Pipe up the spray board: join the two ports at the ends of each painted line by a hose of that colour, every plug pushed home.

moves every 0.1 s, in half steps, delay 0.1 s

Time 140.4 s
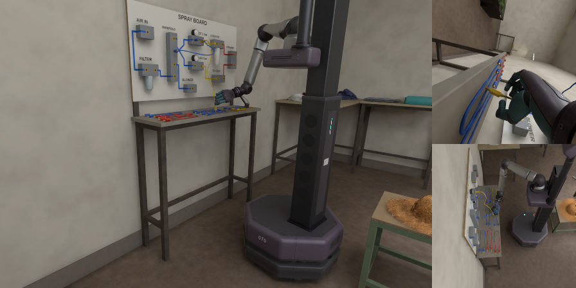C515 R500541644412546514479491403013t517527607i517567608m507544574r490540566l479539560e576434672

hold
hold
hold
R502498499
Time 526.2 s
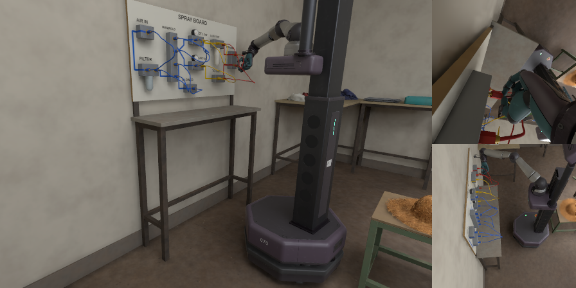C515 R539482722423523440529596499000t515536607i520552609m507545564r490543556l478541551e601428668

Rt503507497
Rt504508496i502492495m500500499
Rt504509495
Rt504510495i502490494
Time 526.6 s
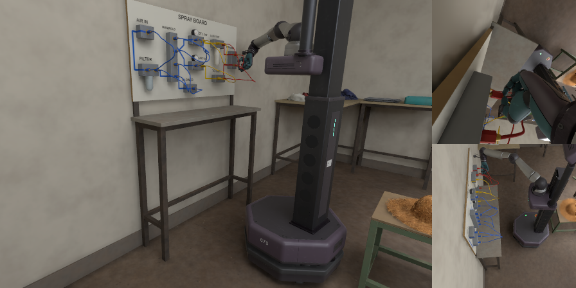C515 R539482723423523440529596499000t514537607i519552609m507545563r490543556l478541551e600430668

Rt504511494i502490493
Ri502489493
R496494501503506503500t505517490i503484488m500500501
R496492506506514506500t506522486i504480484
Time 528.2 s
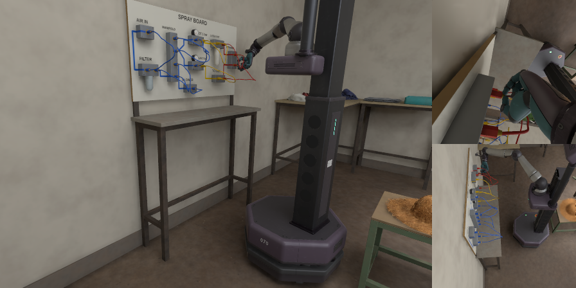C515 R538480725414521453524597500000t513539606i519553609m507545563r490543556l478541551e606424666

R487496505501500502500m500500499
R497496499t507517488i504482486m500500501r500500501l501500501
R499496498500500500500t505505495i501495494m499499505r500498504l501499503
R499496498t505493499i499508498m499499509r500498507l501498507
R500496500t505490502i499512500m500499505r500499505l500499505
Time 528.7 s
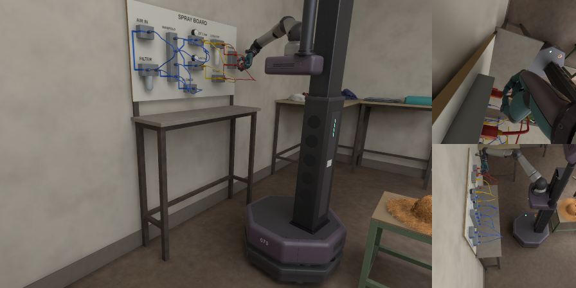C515 R538480725414520452523597499000t513539606i519553608m507544565r490542558l478541552e607423666

R504496501t504489503i499512501m500500502r500500502
R510494505t504490503i499506501m500500502r500500502l500500502
R516492509t504492501m500500504
R529492511t500500499i500499500r500500502
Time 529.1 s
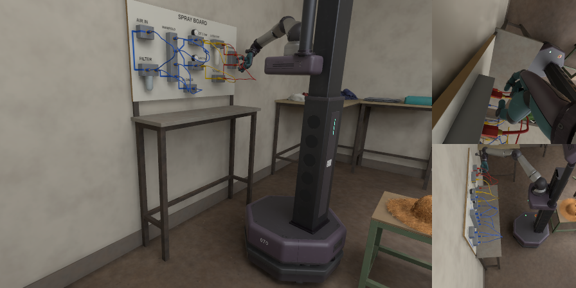C515 R538480726414521453524597500012t518528607i518566608m506543571r490541563l478540557e607423666

R541490509t499503499r500500502l501500501
R554490503
R563492493r500499501
R582498480
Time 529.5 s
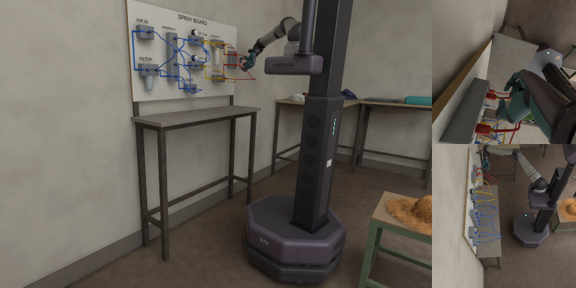C515 R545479728414521453524597500011t518528606i518565608m506543574r490541566l479539559e609424666

R600504470
R622510460e589466469
R637518455
R644522451
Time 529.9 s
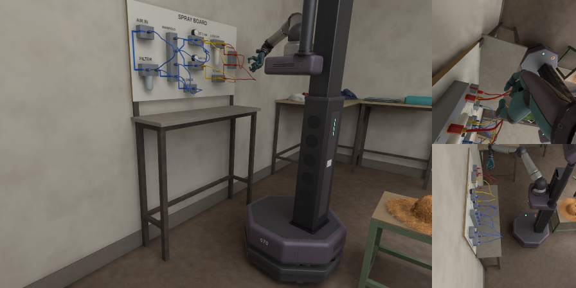C515 R558479725414521453524597500010t518529606i518565608m506543574r490540566l479540559e619419663

R644526446
R646530444
R642530441
R632528442e574488458
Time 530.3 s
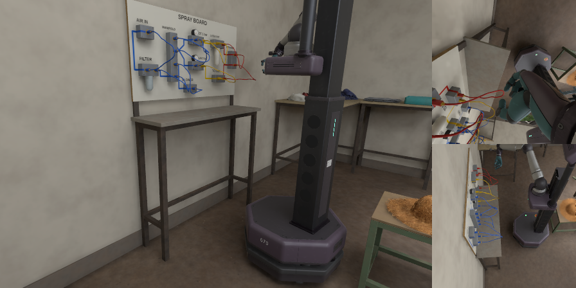C515 R584484716414521453524597500010t518529606i518565608m506543574r490540566l479540559e633415657

R617526445e567492460
R595518450
R572512458
R545506470
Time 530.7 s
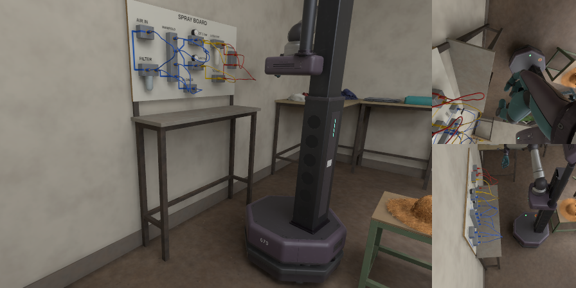C515 R602488708414521453523597500010t518529606i518565608m506543574r490540566l479540559e644413650

hold
R508500491
hold
hold
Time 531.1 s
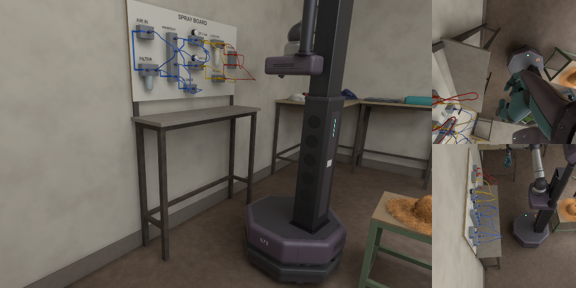C515 R606489706414521453524597500010t518529606i518565608m506543574r490540566l479540559e647412648

hold
hold
hold
hold
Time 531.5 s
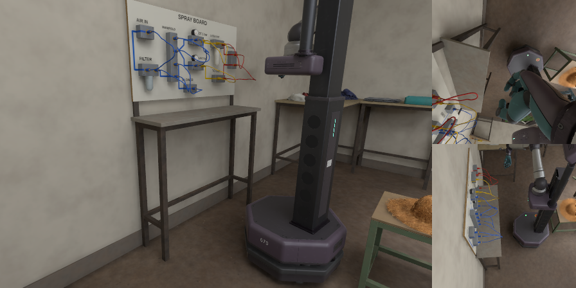C515 R606489706414521453524597500010t518529606i518565608m506543574r490540566l479540559e647412648

hold
hold
hold
hold
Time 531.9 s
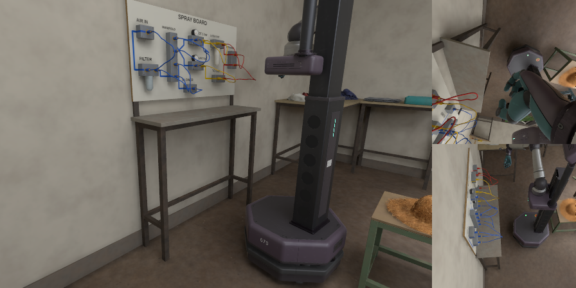C515 R606489706414521453524597500010t518529606i518565608m506543574r490540566l479540559e647412648

done
